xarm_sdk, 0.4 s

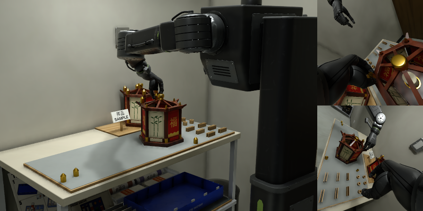R 545 -319 284, 0 0 -100, 51 86 0, 22, tips 12 16 104, 12 63 106, 5 36 62, -8 34 55, -18 33 50. L 601 -42 190, 0 0 -100, 0 100 0, 13, tips 11 -30 104, 17 -56 106, 4 -55 105, -8 -34 56, -18 -33 50. Base. Camera -704 883 507, 79 -57 -22, -58 -81 0
right.set_servo_cartesian([545.2, -318.9, 284.3, -179.9, -0.2, 149.2])
right.set_gripper_position(228)
right.move_thumb(12.0, 15.7, 104.3)
right.move_index(12.4, 63.4, 105.6)
right.move_middle(4.9, 36.4, 62.1)
right.move_ring(-7.9, 34.0, 55.2)
right.move_little(-18.1, 33.0, 50.4)
left.set_servo_cartesian([601.3, -41.8, 190.4, 180.0, 0.2, -180.0])
left.set_gripper_position(138)
left.move_thumb(11.4, -29.9, 104.3)
left.move_index(17.4, -56.1, 106.1)
left.move_middle(3.6, -55.0, 104.7)
left.move_ring(-8.4, -33.6, 55.8)
left.move_little(-17.8, -32.8, 50.1)
base.move(0.0, 0.0, 0.0)

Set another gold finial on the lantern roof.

right.set_servo_cartesian([545.2, -318.7, 284.4, -179.8, -0.2, 149.2])
right.set_gripper_position(224)
right.move_thumb(12.2, 15.3, 104.3)
right.move_index(12.1, 62.8, 105.2)
right.move_middle(4.8, 36.4, 61.7)
right.move_little(-18.0, 33.1, 50.4)
left.set_servo_cartesian([601.4, -41.9, 187.4, 179.9, 0.2, -179.9])
left.set_gripper_position(106)
left.move_thumb(11.0, -31.2, 104.0)
left.move_index(17.4, -55.9, 106.1)
left.move_middle(3.6, -53.9, 104.8)
left.move_ring(-8.5, -34.1, 55.6)
left.move_little(-17.4, -32.6, 50.3)
base.move(0.1, 0.0, 0.0)
